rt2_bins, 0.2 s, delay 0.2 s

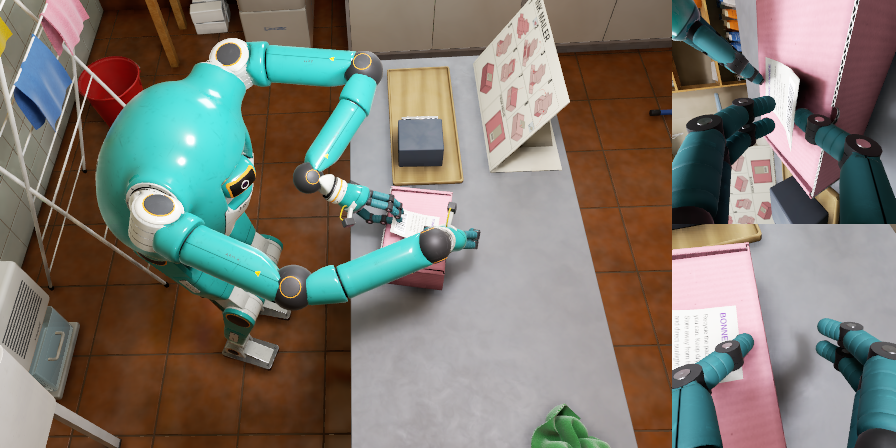R 675 6 101, 14 64 -75, 99 -7 12, 58, tips 0 -37 145, 12 38 147, -12 38 147. L 526 10 114, 84 8 -53, -53 -4 -85, 16, tips 0 17 145, 12 -16 146, -12 -16 147. Base. Camera 706 -810 1386, -21 51 -84, 96 27 -7

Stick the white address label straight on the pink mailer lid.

0 128 128 128 128 128 128 128 128 127 128 128 128 128 128 128 128 128 128 127 125 154 127 224 128 128 128 128 128 128 128 128 128 128 128 128
